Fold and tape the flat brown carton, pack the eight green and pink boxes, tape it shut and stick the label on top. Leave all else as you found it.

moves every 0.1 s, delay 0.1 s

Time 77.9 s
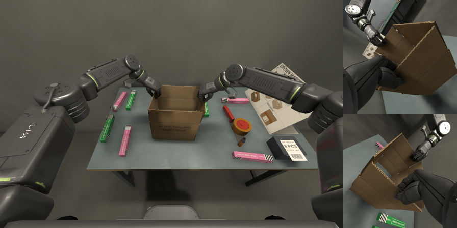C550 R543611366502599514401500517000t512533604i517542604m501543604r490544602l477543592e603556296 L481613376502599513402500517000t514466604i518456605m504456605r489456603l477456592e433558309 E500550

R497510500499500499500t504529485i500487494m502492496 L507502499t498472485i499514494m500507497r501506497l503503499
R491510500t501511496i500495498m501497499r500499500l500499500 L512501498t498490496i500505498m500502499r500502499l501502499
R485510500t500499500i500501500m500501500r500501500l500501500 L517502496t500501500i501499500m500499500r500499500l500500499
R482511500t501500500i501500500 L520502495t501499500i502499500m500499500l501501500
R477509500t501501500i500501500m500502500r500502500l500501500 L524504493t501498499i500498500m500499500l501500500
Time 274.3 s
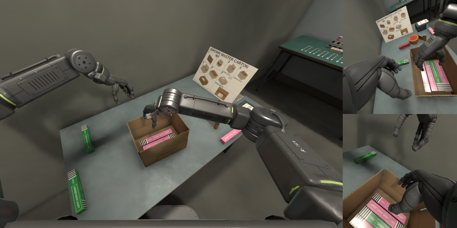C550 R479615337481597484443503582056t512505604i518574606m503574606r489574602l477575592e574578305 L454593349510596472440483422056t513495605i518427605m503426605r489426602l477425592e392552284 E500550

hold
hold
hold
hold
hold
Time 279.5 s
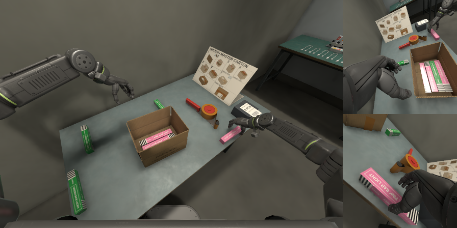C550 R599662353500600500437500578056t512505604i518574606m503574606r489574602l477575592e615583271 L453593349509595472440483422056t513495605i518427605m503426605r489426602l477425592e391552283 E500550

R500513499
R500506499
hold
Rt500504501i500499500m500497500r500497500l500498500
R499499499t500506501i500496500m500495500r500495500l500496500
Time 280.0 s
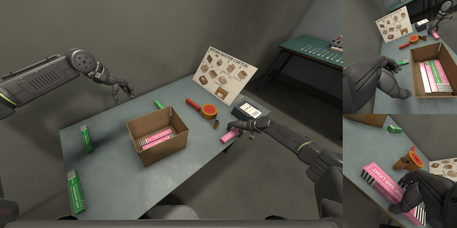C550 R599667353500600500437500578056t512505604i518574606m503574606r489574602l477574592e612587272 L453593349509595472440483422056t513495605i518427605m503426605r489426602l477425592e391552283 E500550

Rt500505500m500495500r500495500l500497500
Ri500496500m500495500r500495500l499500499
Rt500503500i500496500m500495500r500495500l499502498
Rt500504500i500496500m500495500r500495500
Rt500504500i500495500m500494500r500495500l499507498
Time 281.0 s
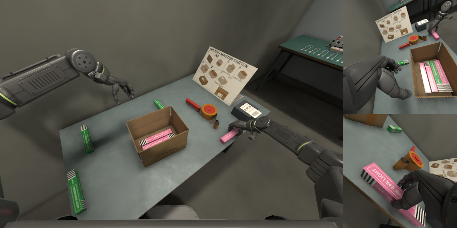C550 R599667353500600500437500578031t513516605i518560606m503558606r489558602l477576591e612587272 L453593349509595472440483422056t513495605i518427605m503426605r489426602l477425592e391552283 E500550

Rt500505499i500497499m500498499r500494500
Rt501511498i499496499m500496499r500496500
Rt501517497i499495498m500495499r500499500
Rr500498499
Ri500493498
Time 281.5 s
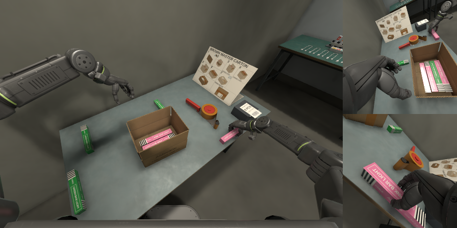C550 R599667353500600500437500578028t513516604i517558606m503557605r489555603l477575592e612587272 L453593349509595472440483422056t513495605i518427605m503426605r489426602l477425592e391552283 E500550

hold
hold
R500489499t500515497
R499478499e510484499
R495465503503500502500
R491458508505500504500
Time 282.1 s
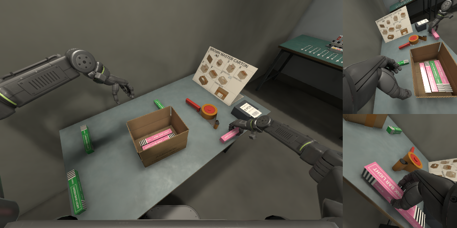C550 R598664353500600500437500578028t513517605i518558605m503557605r489555602l477575592e614585271 L453593349509595472440483422056t513495605i518427605m503426605r489426602l477425592e391552283 E500550

R484459517508500507500
R480465527510501509500
R475473538511501509500
R473478546510501508500t499515497
R473477550508501507500
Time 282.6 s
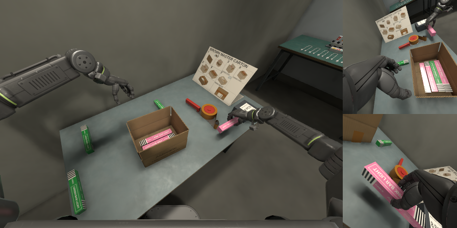C550 R591649363490599512439485578028t513517605i518558605m503557605r489555602l477576592e615581273 L453593349509595472440483422056t513495605i518427605m503426605r489426602l477425592e391552283 E500550

R472475551506501505500
R472471550504501503500
R470468548502501501500
R468465544500502499500
R464463540498502498500
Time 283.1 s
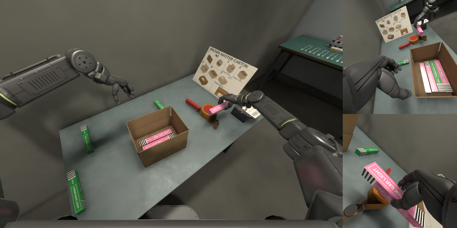C550 R579638386483597520441474577028t513517605i518558605m503557605r489555602l477576592e599582289 L453593349509595472440483422056t513495605i518427605m503426605r489426602l477425592e391552283 E500550

R459461533496502497500
R454460524495502496500e464469529
R449461512493502494500
R447463500492502494500
R445468487492502494500t498514497m501495498r501498499
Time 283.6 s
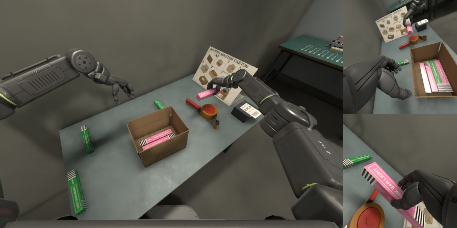C550 R561622399488598514442482580028t513517605i518558605m503557605r489555602l477576592e584570303 L454593349509595472440483422056t513495605i518427605m503426605r489426602l477425592e392552283 E500550

R445474476492502494500
R447480467492502494500
R448485462491501495500e503478501
R451488458492501495500
R452491455492501496500
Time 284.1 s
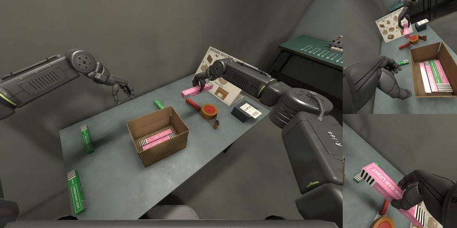C550 R537611390498600502443497582028t512517605i518558605m504557605r490556602l477576592e586560304 L454593349509595472440483422056t513495605i518427605m503426605r489426602l477425592e391552283 E500550

R453493453492501496500
R455495452492501496500
R456496450493501496500
R457498449493501497500t500514497i500494499r500498499e488491505
R458499448493501497500e485491506
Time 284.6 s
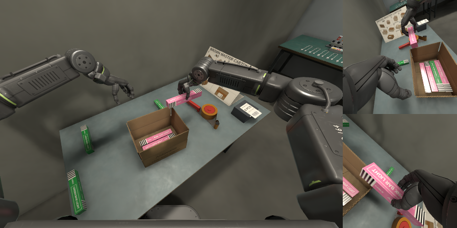C550 R519608372504600492445509583028t512517605i518558605m504557605r490556602l477576592e585553305 L454593349510595472440483422056t513495605i518427605m503426605r489426602l477425592e392552283 E500550

R459501448493501497500
R460501447494501497500
R461502447494501497500
R465502451495500498500
R469502456495500498500
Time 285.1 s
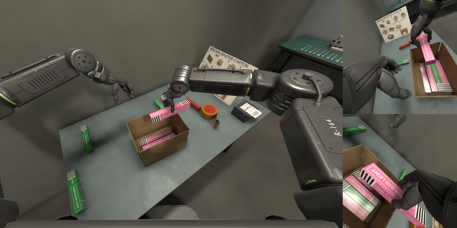C550 R501608349509598483447519583028t512517605i518558606m504557605r490556602l477576592e578550308 L454592349510595472440483422056t513495605i518427605m503426605r489426602l477425592e392552283 E500550

R475502463e479499505
R480502469497500499500t501515497r500498500e482498504
R487501480
hold
R499500496
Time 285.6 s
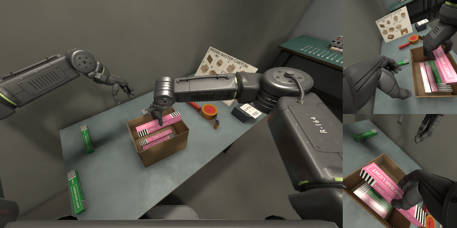C550 R488610332512597478448525582028t512517605i518558606m504557605r489556602l477576592e570550310 L454593349510595472440483422056t513495605i518427605m503426605r489426602l477425592e392552283 E500550

hold
hold
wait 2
R502499499
R503499499
hold
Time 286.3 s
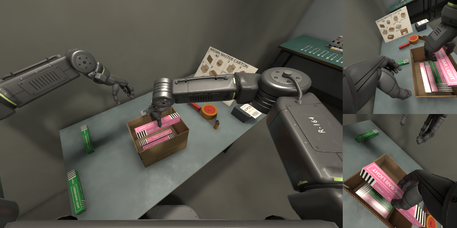C550 R488610331512597477448526581028t512517605i518558606m504557605r489556602l477576592e569550310 L454593349510595472440483422056t513495605i518427605m503426605r489426602l477425592e392552283 E500550

hold
hold
R501510498499500499500
R502523498497500499500
R503540496495500498500
R504551494494500497500
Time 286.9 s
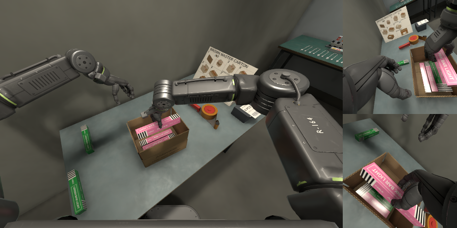C550 R488614331513596476448527581028t512517605i518558606m504557605r489556602l477576592e569552310 L454593349510595472440483422056t513495605i518427605m503426605r489426602l477425592e392552283 E500550

R505559492494500497500e491532498
R505562492494500497500e489532497
R504558493
R502550496
R501541497
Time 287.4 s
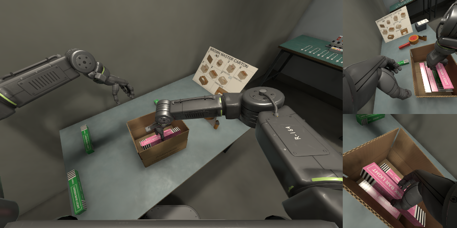C550 R490638328517593467450537578028t512517605i518558606m504557605r489556602l477576592e565565309 L454593349510595472440483422056t513495605i518427605m503426605r489426602l477425592e392552283 E500550

R502534499
R501529499
R501524499t501511498i500495499m500496499
R501515498t500504500i500498500m500499500r500499500
R501507499t500499500i500501500m500501500r500501500
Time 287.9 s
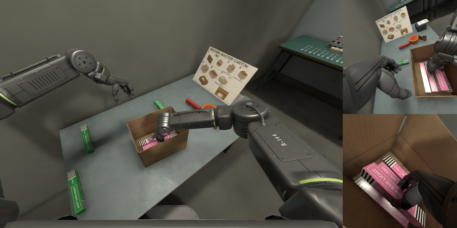C550 R490654328517593467450537578028t513517605i518558606m504557605r489556602l477576592e562575307 L454593349510595472440483422056t513495605i518427605m503426605r489426602l477425592e392552283 E500550

Ri500501500m500501500r500502500l500501499
Rt500499500i500502500m500502500r500503500l500502499
Rt500498500i500502500m500502500r500503500l500504499
Rt500495500i500507500m500507500r500507500l500506498
Rr500508500
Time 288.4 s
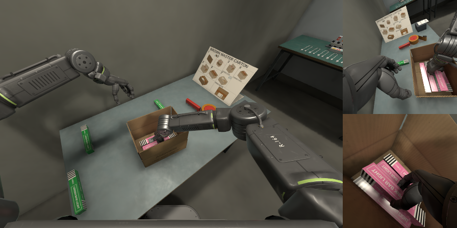C550 R490656328517593467450537578033t513514605i518561606m504559606r489559602l477576592e562576306 L454593349510595472440483422056t513495605i518427605m503426605r489426602l477425592e392552283 E500550

Rt500498500l500501500
Ri500501500l500499501
Rl500497501
Rl500497501
Rl500497501
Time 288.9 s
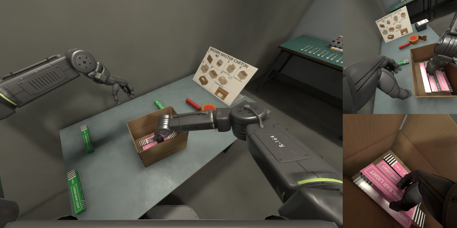C550 R490656328517593467450537578043t513510605i518567606m504566606r489567602l477577591e562576306 L454593349510595472440483422056t513495605i518427605m503426605r489426602l477425592e392552283 E500550

Rl500499500
Rl500497500
Rl500498499
R501497499t500497500i500503500m500504500r500503500l499501499
R501489499t500493500i500507500m500508500r500507500l499507498
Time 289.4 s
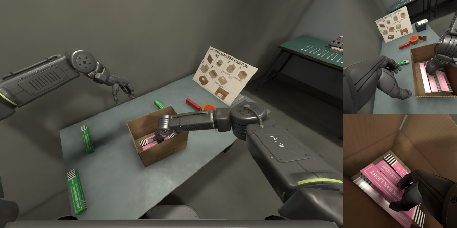C550 R490656328517593467450537578043t513510605i518567606m504566606r489567602l478570593e562576306 L454593349510595472440483422056t513495605i518427605m503426605r489426602l477425592e392552283 E500550

R501479500l500504500e503487504
R499466503t500497499e501478507
R497456507l501500500
R495446509501500501500t500501500l500501500
R495439510503500501500
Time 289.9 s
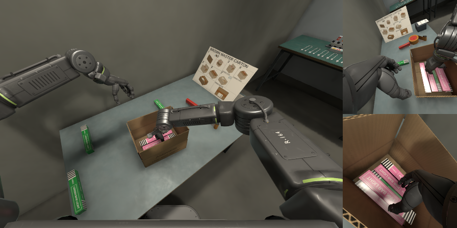C550 R489646329517593467450537578056t513504604i518573606m503573606r489574602l477575592e563570308 L454593349510595472440483422056t513495605i518427605m503426605r489426602l477425592e392552283 E500550

R499429508505500503500
R504422506507500503500e516456503
R514421503506500503500
R523425501505499502500
R536440500e537462490
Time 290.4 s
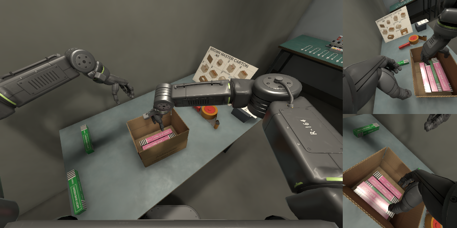C550 R489615333513596474449529581056t513505605i518573606m503574606r489574602l477575592e569552310 L454592349510595472440483422056t513495605i518427605m503426605r489426602l477425592e392552283 E500550

R546456500e543464485
R555472499500500500500e547475481
R559482499e551488477
R559487499e549496475
R555490499e543498475
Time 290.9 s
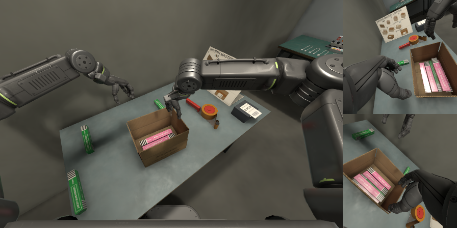C550 R509596334512597477448525581056t513505605i518573606m503574606r489574602l477575592e589540303 L454593349510595472440483422056t513495605i518427605m503426605r489426602l477425592e392552283 E500550

R545492499
R533494499
R519497499
hold
hold
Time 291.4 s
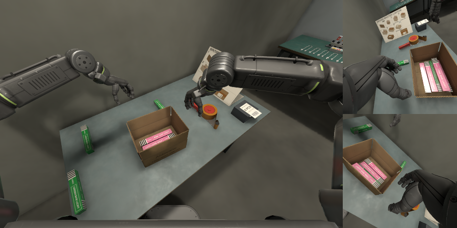C550 R526593334512597477448526581056t513505605i518573606m503574606r489574602l477575592e603539294 L453593349510595472440483422056t513495605i518427605m503426605r489426602l477425592e391552283 E500550

hold
hold
hold
R501504498e499505500 L501504499e502506501
R501513498e500514500 L501512499e501514502
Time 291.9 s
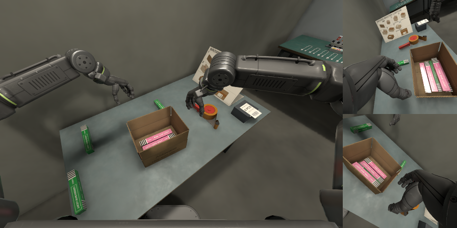C550 R527593334512596477448526581056t513505605i518573606m503574606r489574602l477575592e603539294 L454593349509595472440483422056t513495605i518427605m503426605r489426602l477425592e392552283 E500550

R500522499e500523501 L500522499e501523502
R500528499e499527501 L500528499e501526501
R500530499e499528501 L500530499e501528501
R500527499e500528501 L500527499e501528502
R500520499e500524500 L501520498e501524502
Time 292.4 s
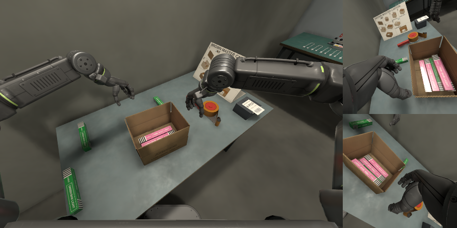C550 R527594333513596477448526581056t513505605i518573606m503574606r489574602l477575592e603539294 L454594349509595472440483422056t513495605i518427605m503426605r489426602l477425592e392552283 E500550

Le501516501
R501504498
hold
hold
hold
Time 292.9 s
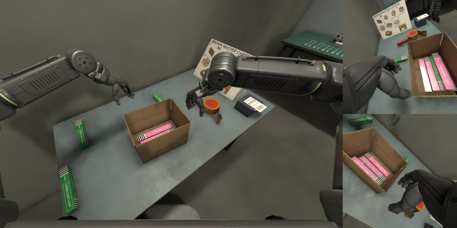C550 R527593333512596477448526581056t513505605i518573606m503574606r489574602l477575592e603539294 L454593349509595472440483422056t513495605i518427605m503426605r489426602l477425592e392553283 E500550

hold
L491505499502502501500
L481511497503503501500
L467520496506506502500
L456526494508508503500
L448531494509509504500
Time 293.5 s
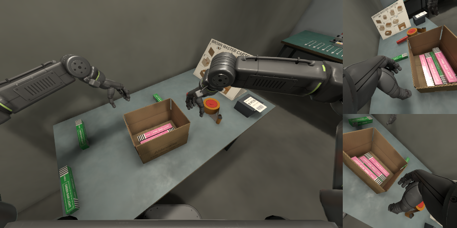C550 R527593333512596477448526581056t513505605i518573606m503574606r489574602l477575592e603539294 L446598349507597476437485424056t513495605i518427605m503426605r489426602l477425592e389554280 E500550

L445533493510509505500
L444533493510509505500
L444533494510510505500e488505476
L444533494510510505500e490504478
L444534494510510505500e492504481
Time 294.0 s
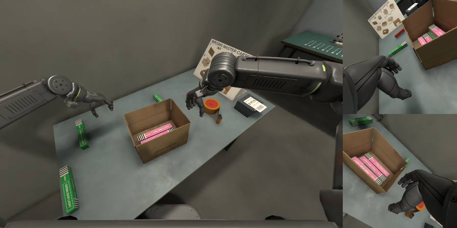C550 R527593334512596477448526581056t513505605i518573606m503574606r489574602l477575592e603539294 L421613347498599490427492432056t513495605i518427605m503426605r489426602l477425592e382558268 E500550

L443534493510510505500
L443534493510510505500
L444533494511510505500
L444533494511510505500
L446532494510510505500
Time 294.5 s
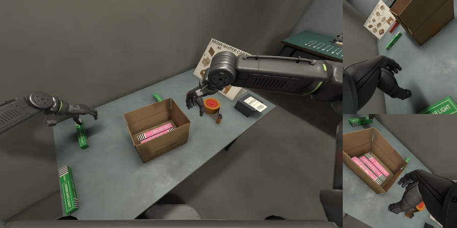C550 R527593334512596477448526581056t513505605i518573606m503574606r489574602l477575592e603539294 L396628345491599506418496443056t513495605i518427605m503426605r489426602l477425592e379561261 E500550

L449531493509509505500
L458525494508507504500
L469519496506505503500
L483510497504503502500
hold
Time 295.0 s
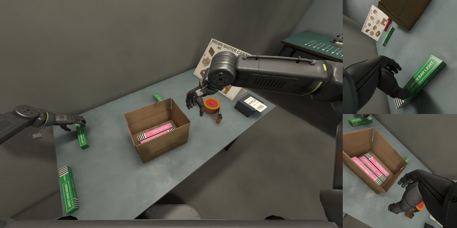C550 R527593334513596477448526581056t513505605i518573606m503574606r489574602l477575592e604539294 L377639344488597519412499452056t513495605i518427605m503426605r489426602l477425592e381567261 E500550

hold
L501499499
hold
L501501500
L502508500
L503516501
L502524501
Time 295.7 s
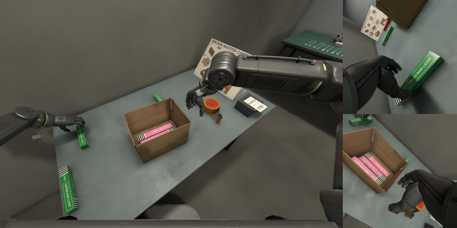C550 R527593334513596477448526581056t513505605i518573606m503574606r489574602l477575592e603539294 L376641344488597520412498453056t513495605i518427605m503426605r489426602l477425592e382568262 E500550

L502527500
L501526499
L501521499
L501513499
hold
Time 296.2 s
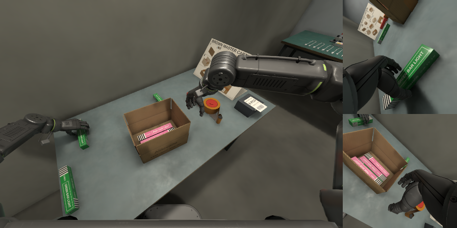C550 R527593334513596477448526581056t513505605i518573606m503574606r489574602l477575592e603539294 L376652344488597520412499453056t513495605i518427605m503426605r489426602l477425592e386575266 E500550

L501501499500501501500
Lt500497500i500503500m500503500r500503500l500502500
Lt500495500i500505500m500505500r500505500l500505500
Li500505500m500505500r500505500
Lt500496500i500505500m500505500r500505500l500504500
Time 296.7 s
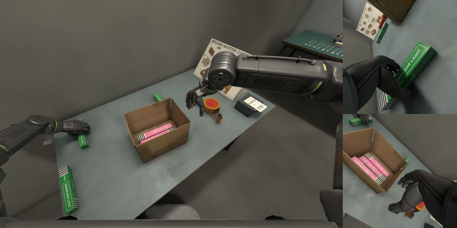C550 R527593334513596477448526581056t513505605i518573606m503574606r489574602l477575592e603539294 L376654344487597520411498454051t513492605i518429605m503429605r490428602l477428592e387576267 E500550

Lt500496500i500505500m500505500r500505500l500505500
Lt500496500i500505500m500505500r500505500l500505500
Lt500496500i500505500m500505500r500505500l500504500
Lt500496500i500505500m500505500r500505500l500505500
Lt500496500i500505500m500505500r500505500l500505500
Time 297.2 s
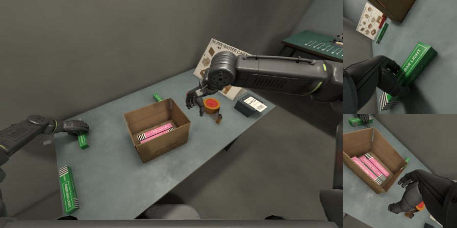C550 R527593334513596477448526581056t513505605i518573606m503574606r489574602l477575592e603539294 L376654344487597520411498454037t513486605i518437605m503437605r490436602l477435592e387576267 E500550

Lt500496500i500505500m500505500r500505500l500505500
Lt499500500i500501500m500505500r500505500l500505500
Lt500499500i500501500m499500500r500505500l500505500
Lt500493499i500503500m500500499r500504500
Lt501487497i500506498m500501499r500501500
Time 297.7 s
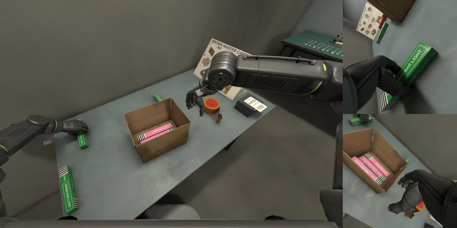C550 R527593334513596477448526581056t513505605i518573606m503574606r489574602l477575592e603539294 L376654344487597520411498454031t513485605i518441606m503442605r490444602l476443592e386576267 E500550

Lt501484497i500508498m501503499r500502500
Lr500502499
Li499509498m500504499r500503499l500501500
hold
hold
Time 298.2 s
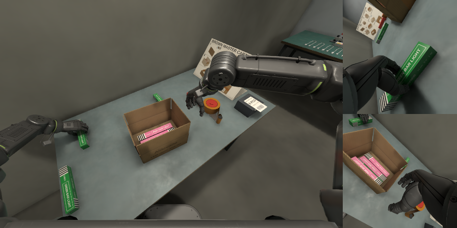C550 R527593334513596477448526581056t513505605i518573606m503574606r489574602l477575592e603539294 L376654344487597520411498454028t513483605i518441605m503442605r489444602l476445592e386576267 E500550

L501489499e497491499
L501478499
L501464498
L501456498
R501499499 L501457499
